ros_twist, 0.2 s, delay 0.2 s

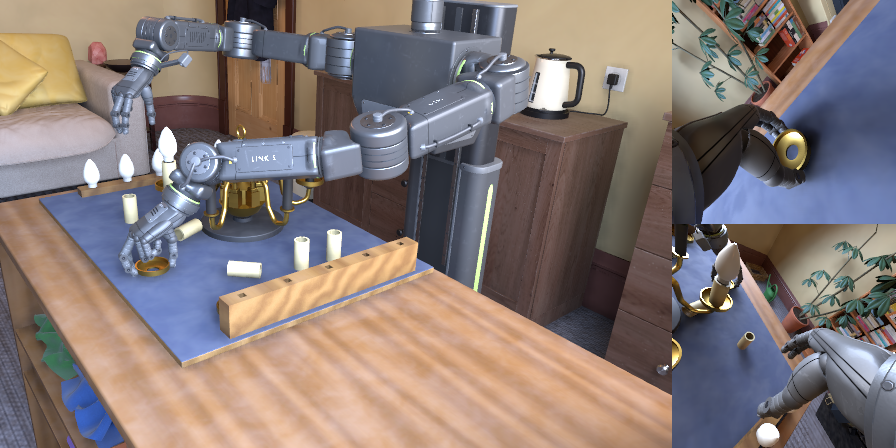R 526 -377 184, 0 0 -100, 94 34 0, 73, tips 13 -4 104, 20 82 105, 5 82 105, -9 34 56, -18 33 50. L 673 -58 25, 0 0 -100, -96 28 0, 51, tips 12 -7 104, 20 -70 105, 5 -70 105, -8 -34 50, -18 -33 45. Base. Camera 1094 820 521, -64 -65 -40, -73 69 4

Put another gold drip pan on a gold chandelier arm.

right_twist: {linear: {x: 0.000, y: 0.000, z: 0.000}, angular: {x: 0.00, y: 0.00, z: 0.00}}
right_gripper: {position: 0.073}
right_thumb: {thumb_x: 0.000, thumb_y: 0.000, thumb_z: 0.000}
right_index: {index_x: 0.000, index_y: 0.000, index_z: 0.000}
right_middle: {middle_x: 0.000, middle_y: 0.000, middle_z: 0.000}
right_ring: {ring_x: 0.000, ring_y: 0.000, ring_z: 0.000}
right_little: {little_x: 0.000, little_y: 0.000, little_z: 0.000}
left_twist: {linear: {x: -0.037, y: 0.026, z: 0.096}, angular: {x: 0.00, y: 0.00, z: 0.00}}
left_gripper: {position: 0.036}
left_thumb: {thumb_x: 0.000, thumb_y: 0.000, thumb_z: 0.000}
left_index: {index_x: 0.000, index_y: 0.000, index_z: 0.000}
left_middle: {middle_x: 0.000, middle_y: 0.000, middle_z: 0.000}
left_ring: {ring_x: 0.000, ring_y: -0.004, ring_z: -0.008}
left_little: {little_x: -0.002, little_y: -0.005, little_z: -0.003}
cmd_vel: {linear: {x: 0.000, y: 0.000}, angular: {z: 0.00}}
